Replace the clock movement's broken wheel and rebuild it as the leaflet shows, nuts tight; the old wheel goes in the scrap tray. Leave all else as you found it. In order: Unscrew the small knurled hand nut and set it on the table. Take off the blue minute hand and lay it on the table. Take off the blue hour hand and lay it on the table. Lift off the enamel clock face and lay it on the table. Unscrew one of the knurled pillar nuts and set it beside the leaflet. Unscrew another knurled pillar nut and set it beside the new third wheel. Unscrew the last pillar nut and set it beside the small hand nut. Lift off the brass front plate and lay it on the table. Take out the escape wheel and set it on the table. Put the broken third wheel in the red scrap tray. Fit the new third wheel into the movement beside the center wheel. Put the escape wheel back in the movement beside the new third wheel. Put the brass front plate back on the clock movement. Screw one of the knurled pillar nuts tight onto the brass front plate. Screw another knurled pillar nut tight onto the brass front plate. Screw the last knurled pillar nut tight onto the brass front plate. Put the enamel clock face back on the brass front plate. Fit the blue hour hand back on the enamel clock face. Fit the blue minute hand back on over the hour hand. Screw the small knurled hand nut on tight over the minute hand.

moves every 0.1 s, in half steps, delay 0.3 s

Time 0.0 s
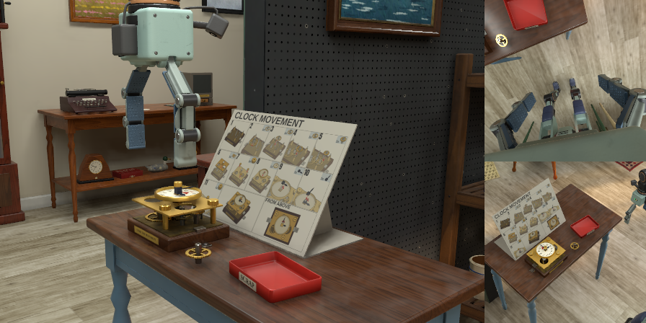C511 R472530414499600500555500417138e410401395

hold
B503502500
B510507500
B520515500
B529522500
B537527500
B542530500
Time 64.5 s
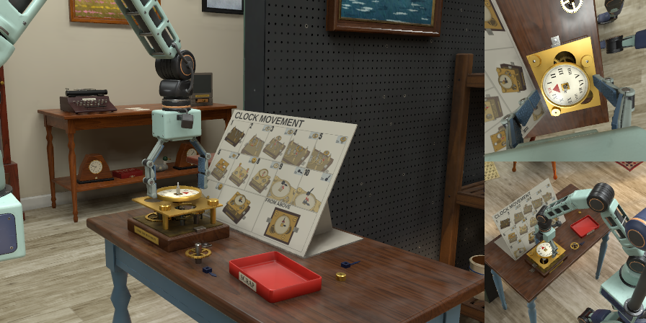C511 R464572536500600500421500438122e427442483

R500500500
hold
hold
hold
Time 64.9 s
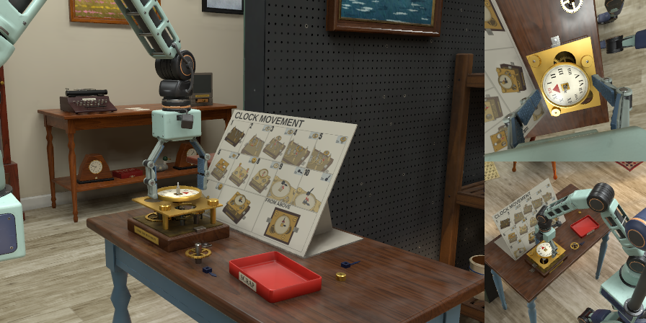C511 R464572536500600500421500438114e427442483

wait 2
R500490500
R500476500
R500454500
R502436498500498500500
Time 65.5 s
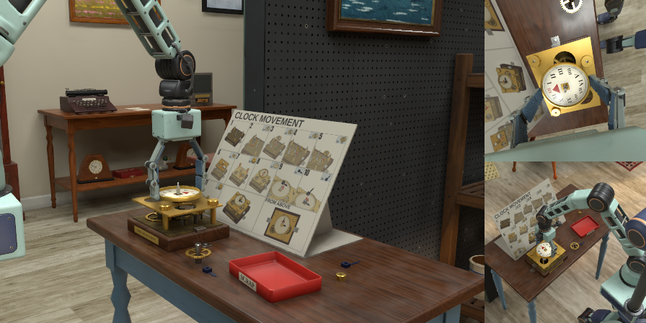C511 R464572536500600500421500438108e427442483

R511424490500494500500
R523430478498490500500
R544472456498480500500
R563518439500472500500
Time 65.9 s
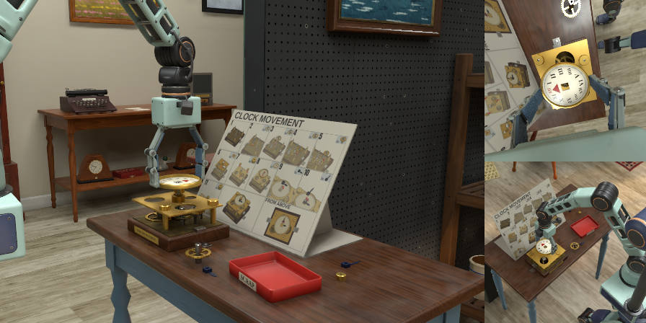C511 R464563536500600500422500438108e424438478

R570542434500470500500
R570546432500468500500
R568548432500468498500
R568548432500470498500
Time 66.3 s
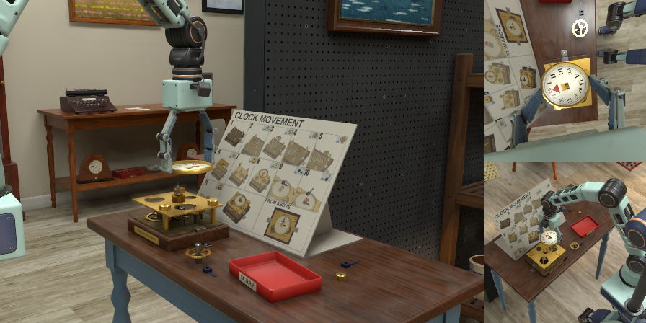C511 R473556527500600500432500427108e426435472

R561554439498474500500
R551560451498478498500
R534566470500484498500
R516568485
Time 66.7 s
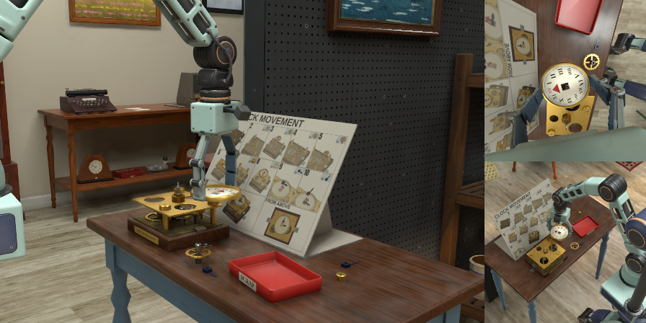C511 R488567512500600500451500413108e437439468

R505568495500498498500
R500566498
R500552500
R500538500
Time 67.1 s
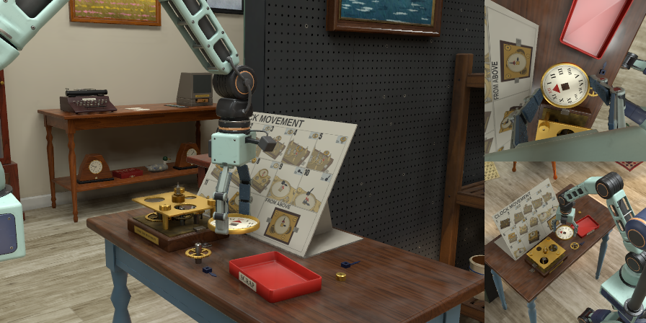C511 R496581504499600500462499407108e448447469

R500522500
R500512500
R500504500
hold
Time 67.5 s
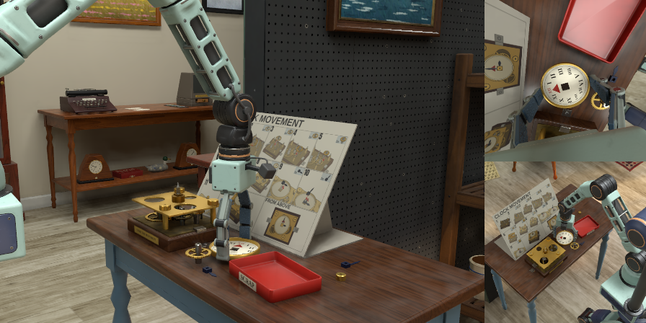C511 R496593504500600499462499407108e453454473

hold
R500500500
hold
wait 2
R500500500500500500514
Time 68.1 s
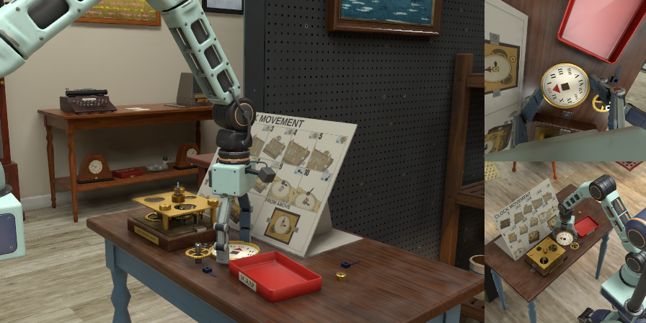C511 R496595504500600499462499407108e453454473

hold
hold
hold
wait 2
R500492500
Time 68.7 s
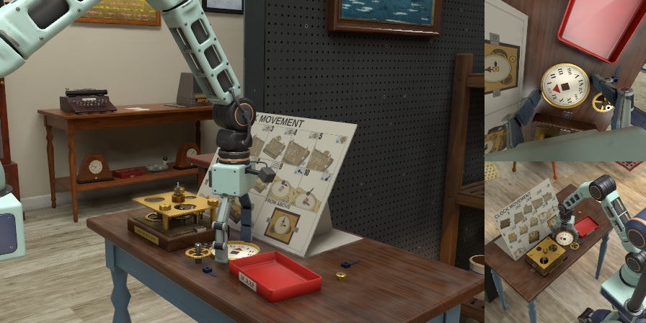C511 R496595504500600499462499407121e453454473

R500482500
R500460500
R500438500
R500422500
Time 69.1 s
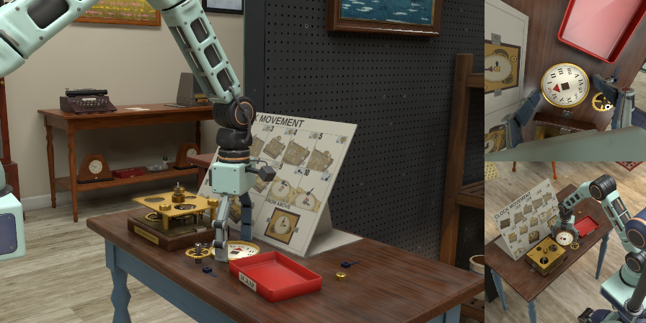C511 R496594504500600499462499407122e453454473

R498418502500500502496
R492416511500508502500
R484420525500518500480
R468442550500536500500
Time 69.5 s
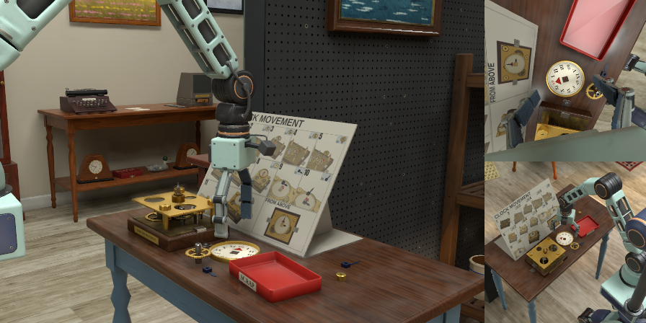C511 R496579504500600500462500407122e447447470

R451466573500552502473
R445484584498560502500
R443490586500562500474
R442490589500564500500
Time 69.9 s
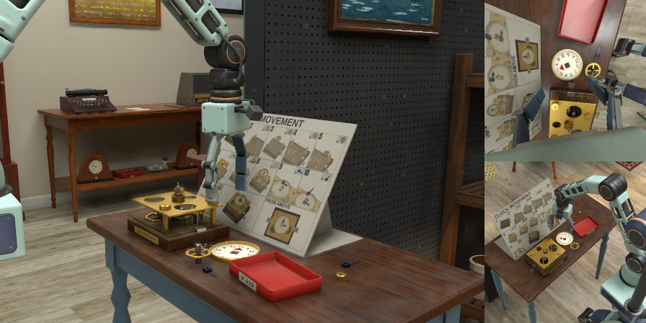C511 R491564512500600500444500417099e438440468

R442488589500564502473
R441490587500564502500
R441492587502566500476
R447500584502562500500
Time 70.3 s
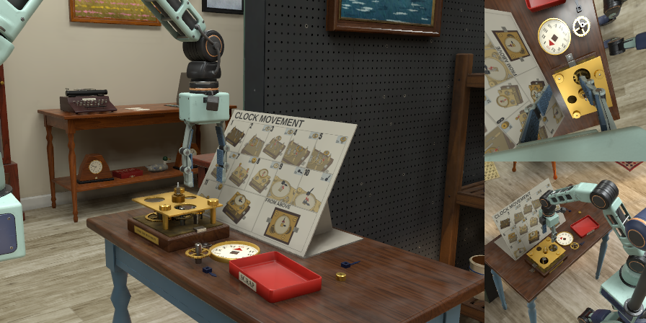C511 R478561531500600499412500453066e429440479

R451510575500554500487e477526542
R466528554500538500500
R481540530502522500500
R492536511502510500500
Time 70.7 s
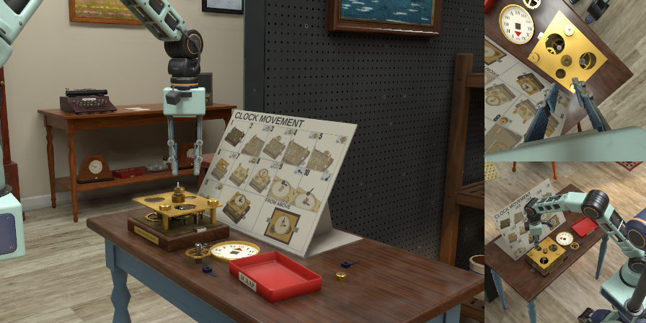C511 R466561550500600500400500499036e421444489

R498522502
R500512500
hold
hold
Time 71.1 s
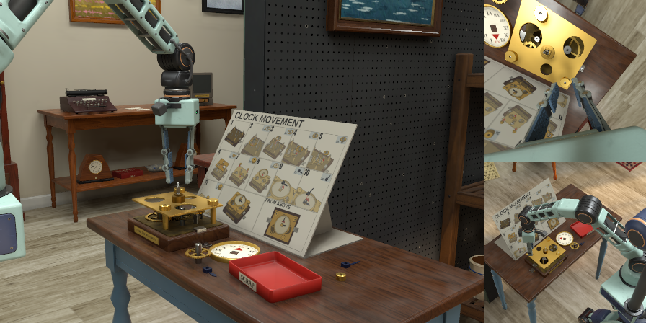C511 R462568556500600500401500514034e419450496

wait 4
R502508500
R502516500
R500520500
R500518498
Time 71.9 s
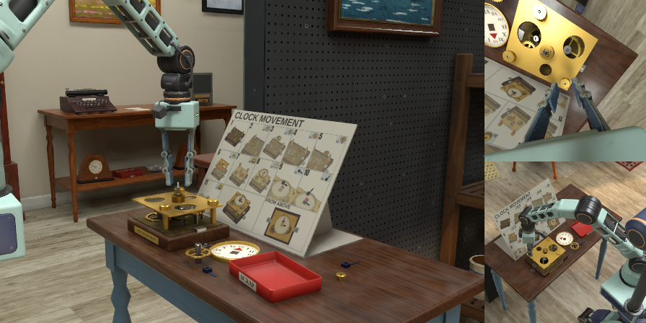C511 R462569556500600500401500514034e419450496

R500510500
R500504500500500500481
R500500500
hold
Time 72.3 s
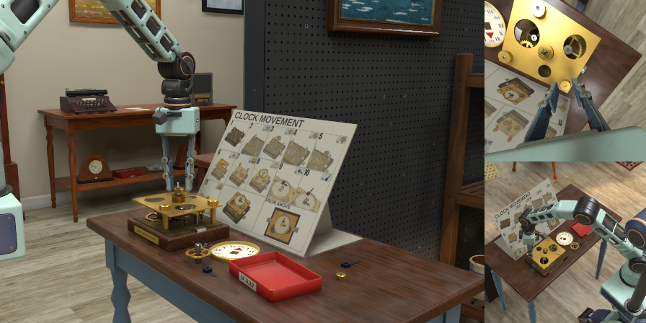C511 R462573556500600500401500514034e420452498

hold
hold
hold
R500498500500492500500
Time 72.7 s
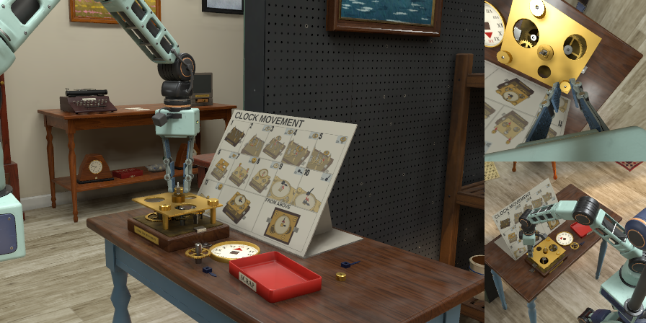C511 R462573556500600500401500514025e420452498

R500498500500454500500
R500498500500412500500
R500498500500392500500
R500498500500388500500
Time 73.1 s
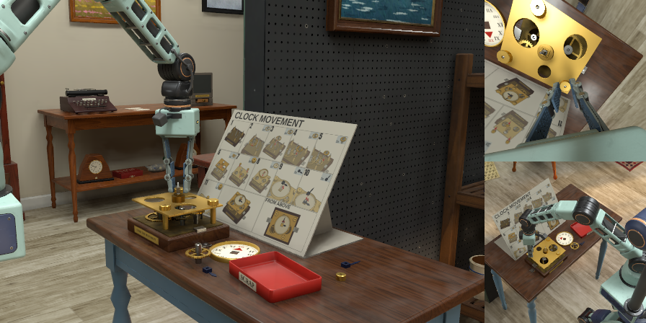C511 R462573556500600500401500512024e420452498

R500498500500388500500
R500498500500390500500
R500498500500392500500
R500498500500392500500
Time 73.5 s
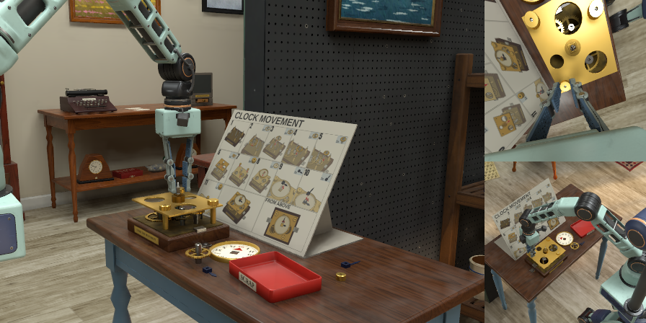C511 R462573556500600500419500441024e426452495

R500498500500388500500e537504480
R500498500500390500500
R500498500500390500500
R500498500500392500500
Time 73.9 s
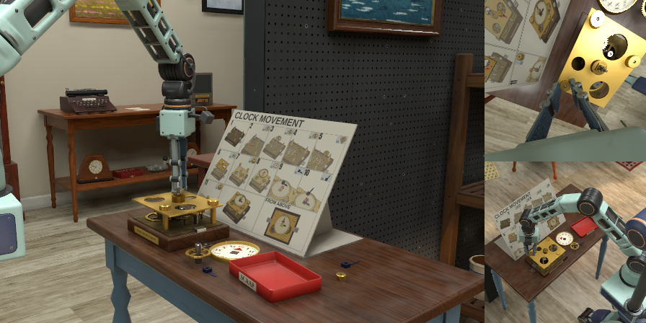C511 R462573556500600500491500400024e432452491

R500498500500388500500
R500498500500390500500
R500498500500390498500
R500498500500388498500
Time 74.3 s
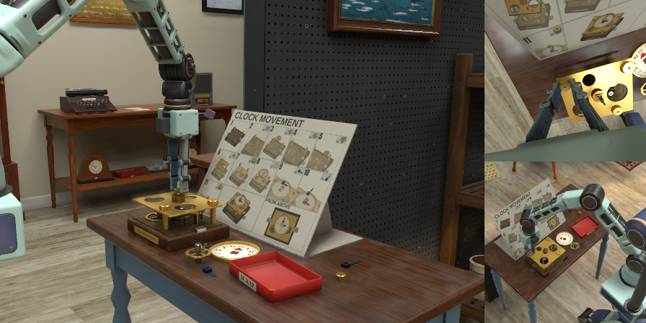C511 R462573556500600500560500420024e440453487

R500498500500390498500
R500498500500392498500e533516480
R502498500502390500500
R502498500502390500500
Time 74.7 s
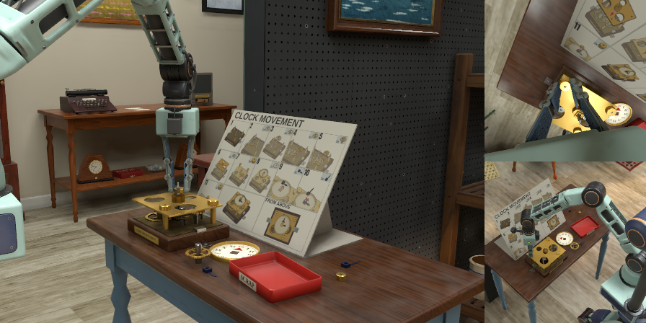C511 R462573556500600500600500504024e446455484

R500498500500392498500
R500498500500392498500
R502498500502390500500
R502498500500388500500
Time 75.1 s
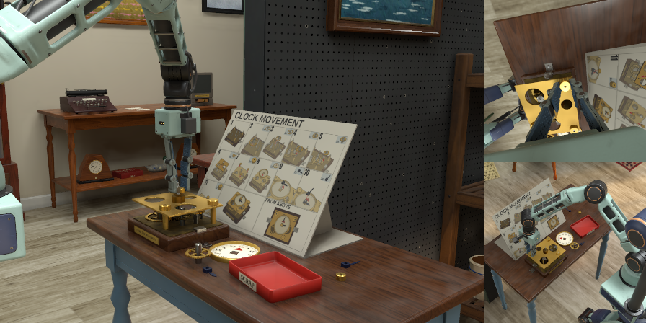C511 R462573556500600500563500577024e453460480

R502498500500390500500
R502498500502398500500e528524485
R502498500502436500500
hold
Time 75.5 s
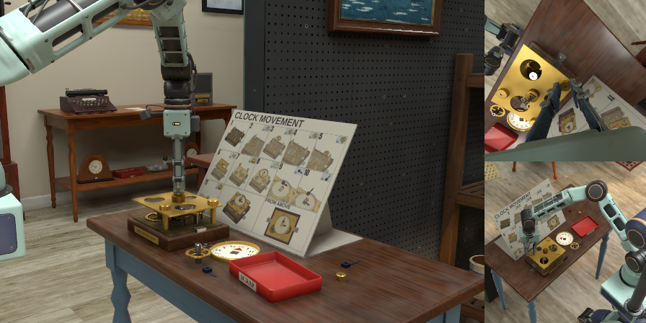C511 R462573556500600500485500599024e459464477

hold
hold
R502498500500500500510
R502498500500500500509
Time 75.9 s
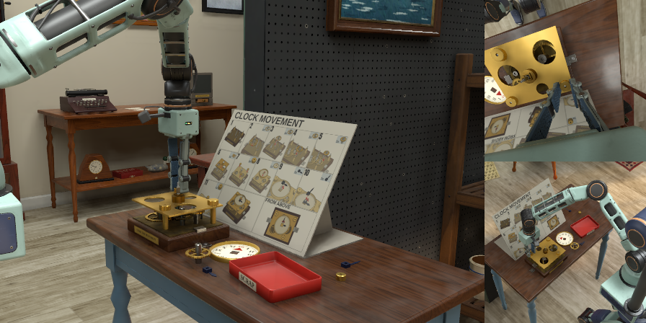C511 R462573556500600500440500580024e462467475

hold
hold
R498500500500526500500
R498500500500572500500
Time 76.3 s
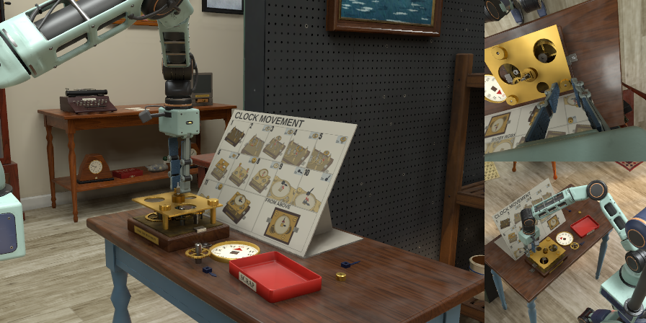C511 R463573556500600500439500579033e462467475

R498500500500602500500
R500500500500610502500
R500500500500610502500e477480510
R500500500500610500500
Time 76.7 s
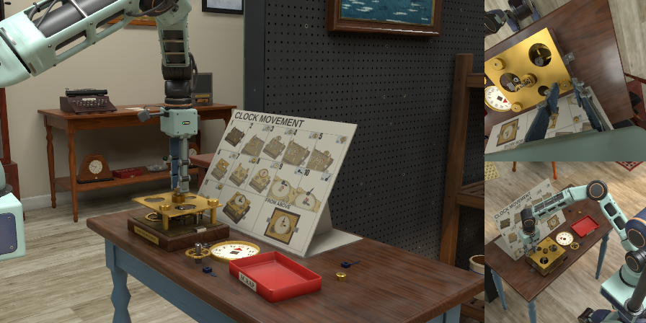C511 R462573556500600500461500592033e461465476

R498500500500612500500
R498500500500610500500
R500500498500610502500
R500500500500608502500e476488512
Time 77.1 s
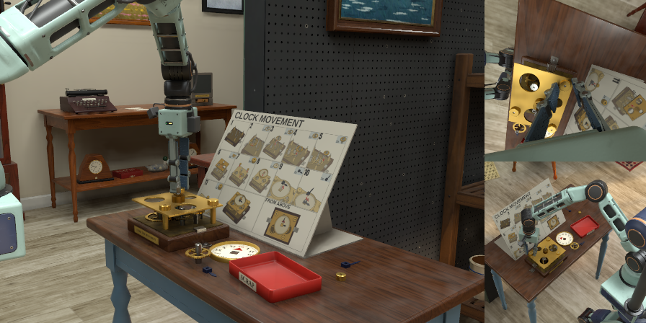C511 R462573556500600500543500590033e455460479

R502500500500608500500
R500500500500610500500
R498498500500610502500
R500500500500610502500
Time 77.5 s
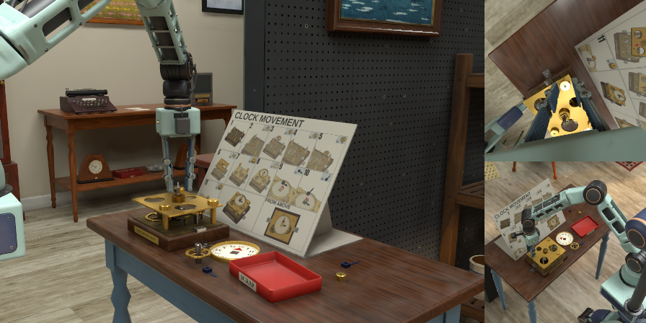C511 R462573556500600500596500527033e448456482

R502500500500610500500
R500500500500610500500
R498500500500608502500e476494514
R500500500500610502500
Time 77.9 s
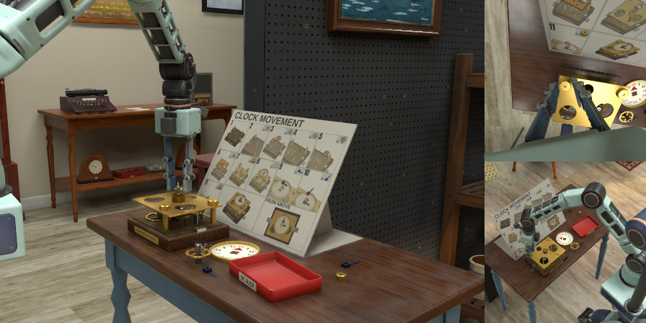C511 R462573556500600500585500447033e441454486

R502500500500610500500
R498500500500610500500
R498500500500612502500
R500500500500610502500
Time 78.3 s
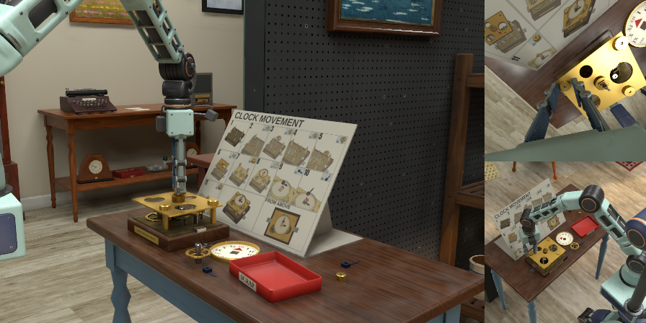C511 R462573556500600500516500401033e435452489

R502500500500610500500
R500500500498610500500e474502514
R500500500498608500500
R502500500500610500500
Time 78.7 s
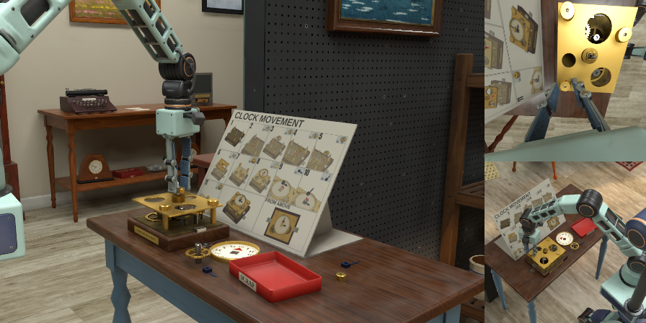C511 R462573556499600500445500417033e428451493

R500500500502584500486
R500500500500540500500
R500500500
hold
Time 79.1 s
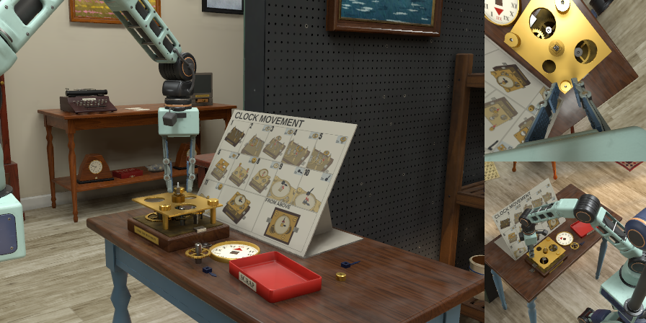C511 R462573556500600500400500497033e422452497

hold
hold
R500500500500474500500
R500500500500430500500
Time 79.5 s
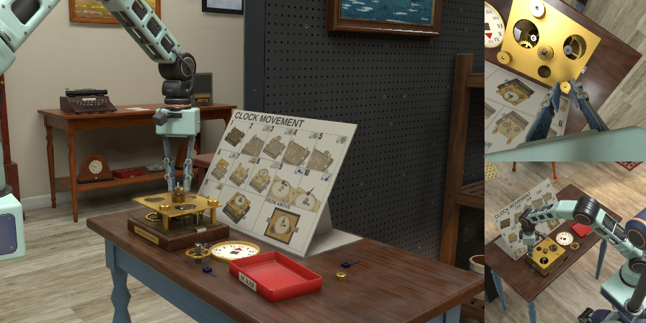C511 R462573556499600500401499514024e420452498

R500500500500400498500
R500500500500390498500
R500500500500388500500
R500500500500388502500
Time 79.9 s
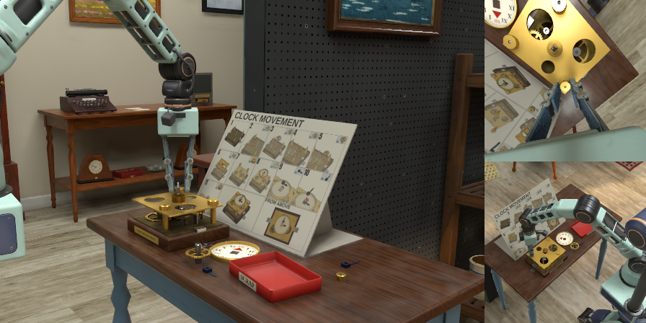C511 R462573556500600500402499480024e422452497

R500500500500390500500
R500500500500390500500e537502480
R500500500500390500500
R500500500500388502500
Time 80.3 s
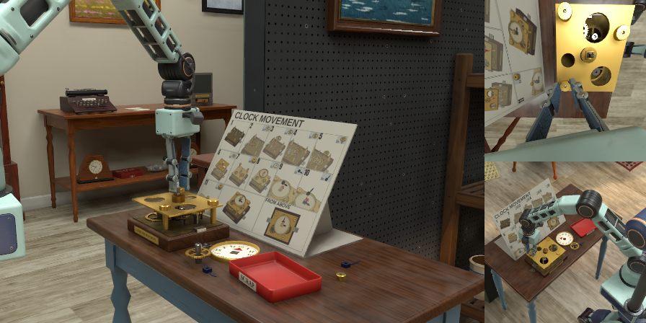C511 R462573556500600500442500419024e428451493

R500500500500392500500
R500500500500392500500
R500500500500390500500
R500500500500390500500
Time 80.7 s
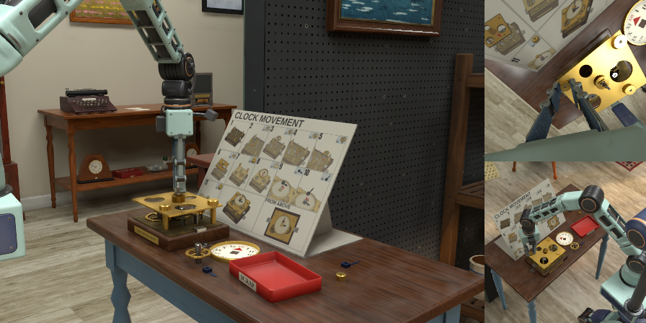C511 R462573556500600500533500406024e436452489

R500500500500390500500
R500500500500390498500
R500500500500390498500e534514482
R500500500500390498500
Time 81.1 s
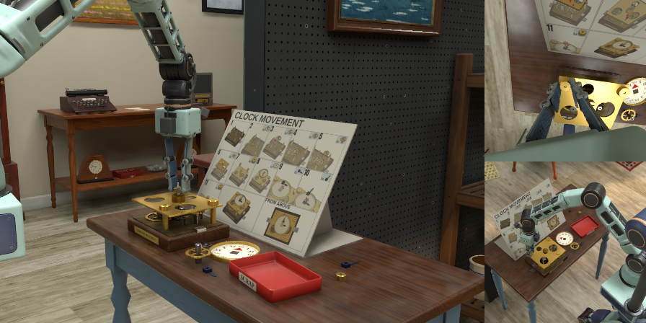C511 R462573556500600500588500452024e442454486

R500500500500390500500
R500500500500388500500
R500500500500390500500
R500500500500390498500
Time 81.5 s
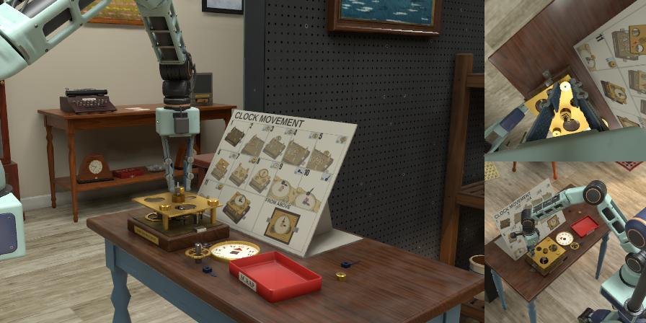C511 R462573556500600500590500543024e449457482

R500500500500392498500
R502500500500390500500e532526483
R502500500500388500500
R502498500500390500500
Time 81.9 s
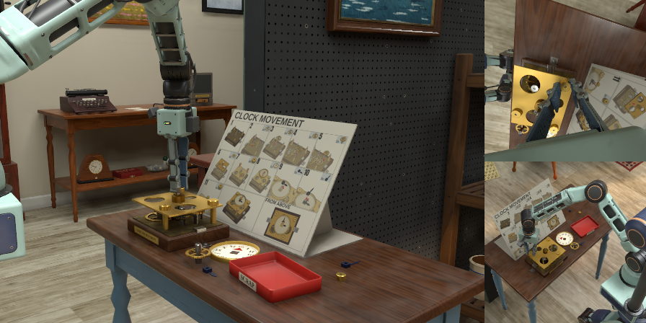C511 R462573556501600500527500596024e455460479

R500498500500416500500
R500498500500460500500
hold
hold
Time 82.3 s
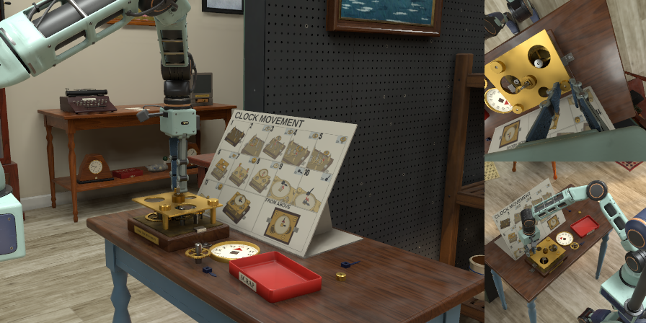C511 R462573556500600500448500585024e461466476

R500498500502500500510
R500498500502500500509
R500500500
R500502500
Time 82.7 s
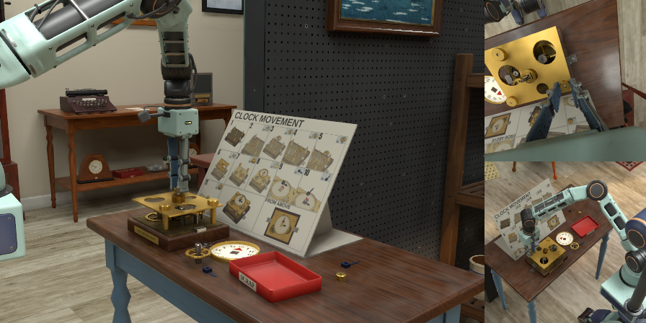C511 R462573556500600500440500580024e462467476

R500502500498508500500
R500500500498548500500
R500500500500588502500e485484507
R498500500502608502500
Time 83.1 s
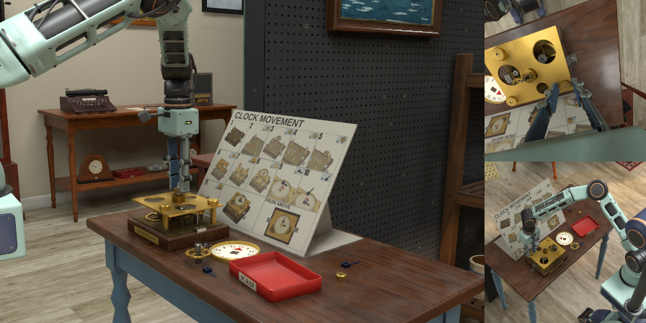C511 R462573556500600500440500580034e462467475

R500500498500610500500
R498500500498608500500
R500500502500610502500
R502498500500610500500e476482512
